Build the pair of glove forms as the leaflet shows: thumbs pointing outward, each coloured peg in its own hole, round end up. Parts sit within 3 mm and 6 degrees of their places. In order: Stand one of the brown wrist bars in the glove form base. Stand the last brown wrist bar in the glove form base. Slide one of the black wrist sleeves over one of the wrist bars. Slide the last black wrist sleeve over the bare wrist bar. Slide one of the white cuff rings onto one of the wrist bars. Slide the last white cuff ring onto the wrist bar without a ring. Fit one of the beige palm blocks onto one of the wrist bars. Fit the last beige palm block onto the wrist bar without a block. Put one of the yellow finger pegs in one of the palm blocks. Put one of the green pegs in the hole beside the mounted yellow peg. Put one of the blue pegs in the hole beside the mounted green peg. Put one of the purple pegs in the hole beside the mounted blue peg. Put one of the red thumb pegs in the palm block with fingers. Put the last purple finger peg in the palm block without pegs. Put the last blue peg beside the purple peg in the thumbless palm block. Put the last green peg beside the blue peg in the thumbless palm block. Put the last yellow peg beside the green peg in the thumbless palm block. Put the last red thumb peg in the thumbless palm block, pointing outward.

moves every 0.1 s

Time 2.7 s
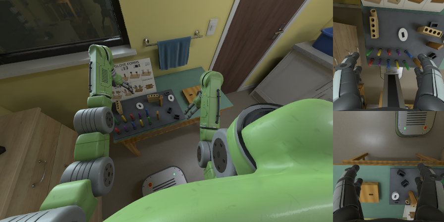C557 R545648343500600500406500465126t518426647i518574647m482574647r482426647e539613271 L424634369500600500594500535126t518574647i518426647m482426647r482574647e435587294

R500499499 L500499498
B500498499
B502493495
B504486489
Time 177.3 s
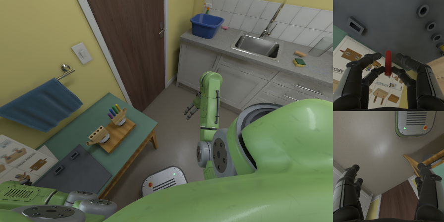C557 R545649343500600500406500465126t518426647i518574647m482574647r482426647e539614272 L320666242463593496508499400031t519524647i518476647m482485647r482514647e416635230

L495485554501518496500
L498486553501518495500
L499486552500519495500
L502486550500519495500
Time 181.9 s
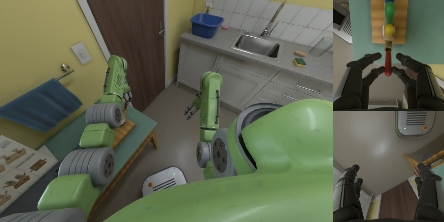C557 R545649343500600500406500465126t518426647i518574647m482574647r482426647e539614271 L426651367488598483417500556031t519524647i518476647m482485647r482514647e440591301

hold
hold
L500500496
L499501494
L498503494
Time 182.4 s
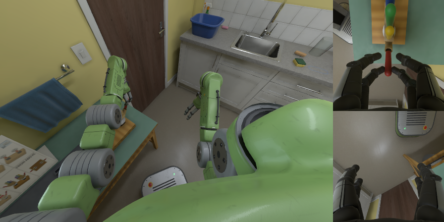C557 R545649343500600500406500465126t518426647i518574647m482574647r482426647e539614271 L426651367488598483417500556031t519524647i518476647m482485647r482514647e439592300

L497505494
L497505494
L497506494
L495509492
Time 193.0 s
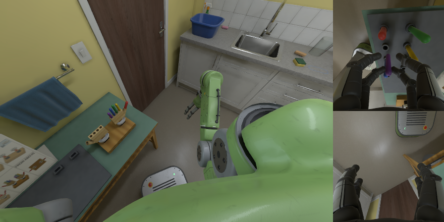C557 R546647344500600500406500465126t518426647i518574647m482574647r482426647e540613273 L332673172515597520422499562031t519524647i518476647m482487647r482513647e390602196

L498480550
L499482553
L501483555
L503485555
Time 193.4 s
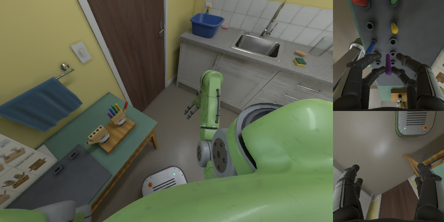C557 R546647343500600500406500465126t518426647i518574647m482574647r482426647e540613272 L332665194515597519421500562031t519524647i518476647m482487647r482513647e395603207

L504486554501499499500
L506486554
L508486555
L510486555
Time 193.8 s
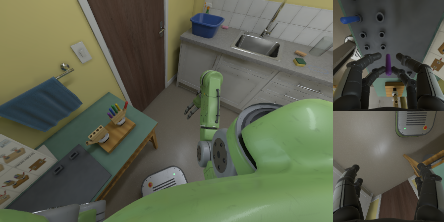C557 R546647343500600500406500465126t518426647i518574647m482574647r482426647e540613272 L334659217515597520421500561031t519524647i518476647m482487647r482513647e400603218

L512487554501499500500
L514487553
L516487553
L517487552501499499500
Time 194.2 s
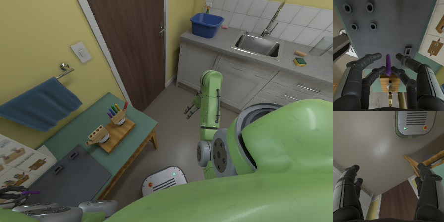C557 R545647343500600500406500465126t518426647i518574647m482574647r482426647e540613272 L339653240515597520420500560031t519524647i518476647m482487647r482513647e406604226

L520488551
L522488551
L524488550501499500500
L525489549
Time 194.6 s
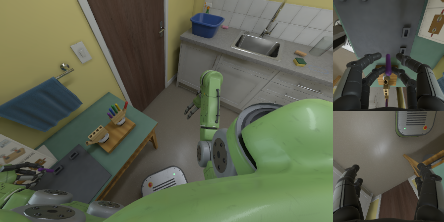C557 R545647343500600500406500465126t518426647i518574647m482574647r482426647e540613272 L348648262515597520419500559031t519524647i518476647m482487647r482513647e412605233

L527489548
L529489547
L531489546501499499500
L533490545
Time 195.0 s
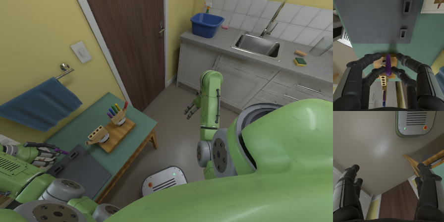C557 R545647343500600500406500465126t518426647i518574647m482574647r482426647e539613272 L360644283515597520419500558031t519524647i518476647m482487647r482513647e417607239

L534491543
L535491542
L537492542
L538493540501499500500
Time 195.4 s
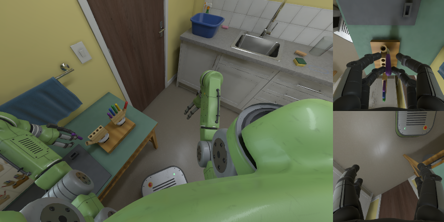C557 R545647343500600500406500465126t518426647i518574647m482574647r482426647e539613272 L375641301515597521418500558031t519524647i518476647m482487647r482513647e422609244

L537496537
L535498533e509502511
L528502525e508500508
L519506516e506502504
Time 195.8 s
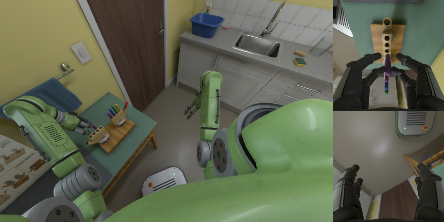C557 R545648343500600500406500465126t518426647i518574647m482574647r482426647e539613272 L389640316514597521418500557031t519524647i518476647m482487647r482513647e426611248

L509505507
hold
hold
hold
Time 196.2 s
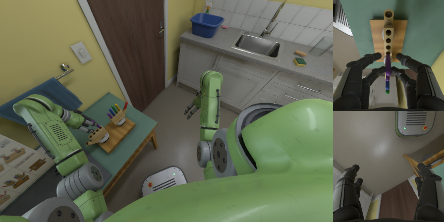C557 R545648343500600500406500465126t518426647i518574647m482574647r482426647e539613272 L392642318514597521418500557031t519524647i518476647m482487647r482513647e427611249

hold
hold
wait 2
L500500498
hold
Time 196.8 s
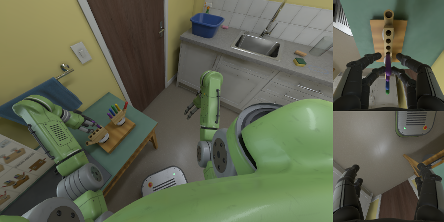C557 R545648343500600500406500465126t518426647i518574647m482574647r482426647e539613272 L392642317514597521418500557031t519524647i518476647m482487647r482513647e427611249

hold
hold
L502502500501500501500
L502504500501500502500
L502506500
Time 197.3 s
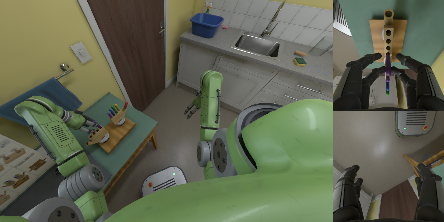C557 R545648343500600500406500465126t518426647i518574647m482574647r482426647e539613272 L392643318513597522418498557031t519524647i518476647m482487647r482513647e428613248

L501507499
L500508499
L500508499
L500510499
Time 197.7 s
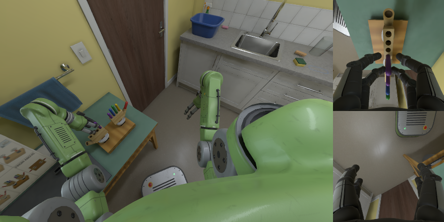C557 R545648343500600500406500465126t518426647i518574647m482574647r482426647e539613272 L392646318513597522418498557031t519524647i518476647m482487647r482513647e428615248

L500512499
L501509499
hold
hold
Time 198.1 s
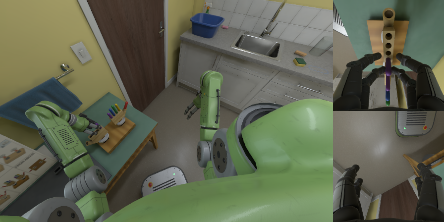C557 R545648343500600500406500465126t518426647i518574647m482574647r482426647e539613272 L392650318513597522418498557031t519524647i518476647m482488647r482513647e428617247

Lm500492500r500508500
Lm500494499r500506499
Lm500494499r500506499
Lm500492500r500508500
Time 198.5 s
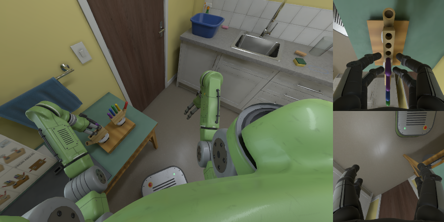C557 R545648343500600500406500465126t518426647i518574647m482574647r482426647e539613272 L392650318513597522418498557031t519524647i518476647m482482646r482518646e428617247

hold
hold
hold
hold
hold
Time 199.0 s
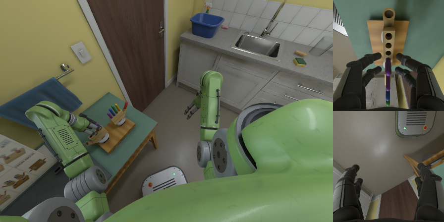C557 R545648343500600500406500465126t518426647i518574647m482574647r482426647e539613272 L392650318513597522418498557031t519524647i518476647m482476646r482525647e428617247

L500490499
L500480499
L500476499
L500478499
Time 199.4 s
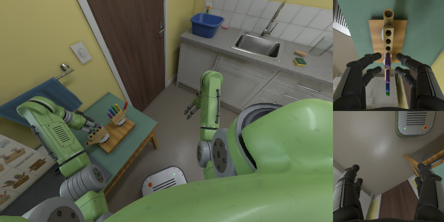C557 R545648343500600500406500465126t518426647i518574647m482574647r482426647e539613272 L392642318513597522418498557031t519524647i518476647m482476646r482525647e428613248

L500486499
hold
hold
hold
R501497499e500497500 L501497499e501499500
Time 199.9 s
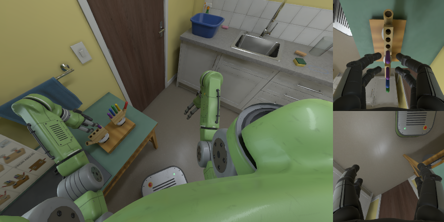C557 R545648343500600500406500465126t518426647i518574647m482574647r482426647e539613272 L392640318513597522418498557031t519524647i518476647m482476646r482525647e427611249

R501490499e500490500 L501490499e501492499
R501482499e500482500 L501482499e500484500
R500478499e500478500 L500478499e500479500
R500479499e500479500 L500478499e500479500
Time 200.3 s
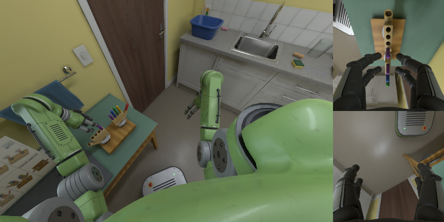C557 R546647343500600500406500465126t518426647i518574647m482574647r482426647e539611271 L392640318513597522418498557031t519524647i518476647m482476646r482525647e427610248

R500484499e500484501 L500483499e501483499
R500491499 L500491499
R500497499
hold
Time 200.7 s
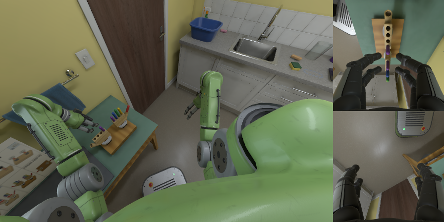C557 R545648343500600500406500465126t518426647i518574647m482574647r482426647e539613272 L392640318513597522418498557031t519524647i518476647m482476646r482525647e427611249

hold
hold
L496501490
L491503479
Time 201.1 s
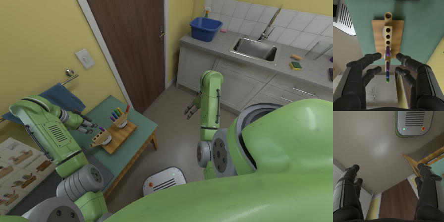C557 R545648343500600500406500465126t518426647i518574647m482574647r482426647e539613271 L391640316513597522418498557031t519524647i518476647m482476646r482525647e427611248

L485507467
L480509458
L477511452
L477513450500501500500e504504481
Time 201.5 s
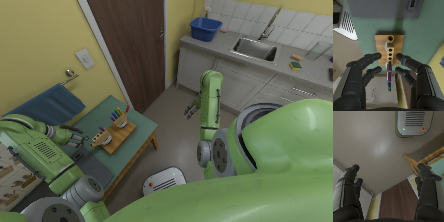C557 R545648343500600500406500465126t518426647i518574647m482574647r482426647e539613272 L382645298513596523418497557031t519524647i518476647m482476646r482525647e429612239

L477514449e504503483
L478514449499501500500e502503486
L478513449e501502488
L479514448499501500500e499501489
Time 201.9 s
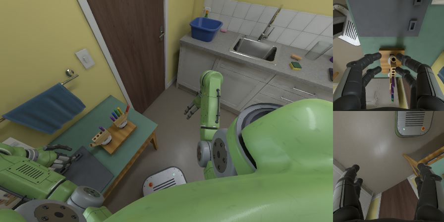C557 R545648343500600500406500465126t518426647i518574647m482574647r482426647e539613272 L372651276514596523419498558031t519524647i518476647m482476646r482525647e431614233

L479513447
L480514447499501500500
L481514447e492501492
L481514447499501500500e490502492
